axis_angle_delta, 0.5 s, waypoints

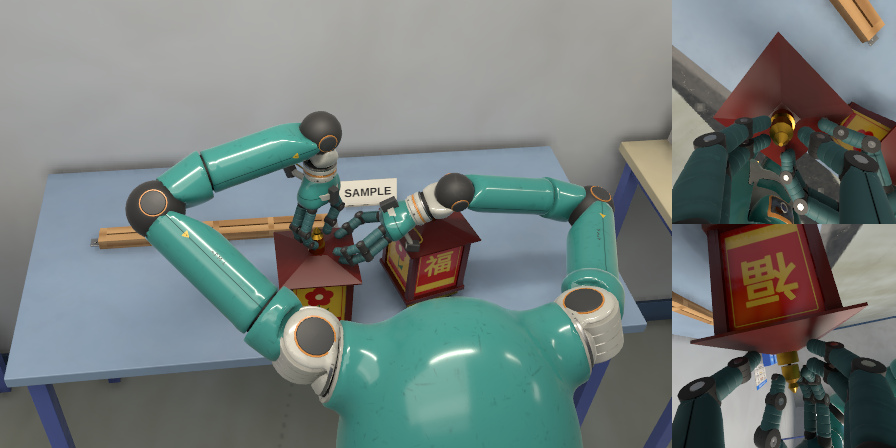R 379 131 201, 1 87 -49, -99 9 14, 50, tips 0 -34 145, 12 33 147, -12 33 147. L 379 178 232, 0 0 -100, 63 -78 0, 29, tips 0 24 145, 12 -22 146, -12 -22 147. Base. Camera -668 324 1241, 72 -12 -68, -14 -99 3

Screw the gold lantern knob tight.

right position: 0.1 0.0 -0.8; rotation: -0.93 0.22 -0.30 0.8; gripper: 5.2; thumb: 0.0 -0.1 0.0; index: 0.0 -0.1 0.1; middle: 0.0 0.0 0.0
left position: 0.2 0.3 0.0; rotation: 0.00 0.00 1.00 65.9; gripper: 2.9; thumb: 0.0 0.0 0.0; index: 0.0 0.0 0.0; middle: 0.0 0.1 0.0
base: 0.0 0.0 0.0
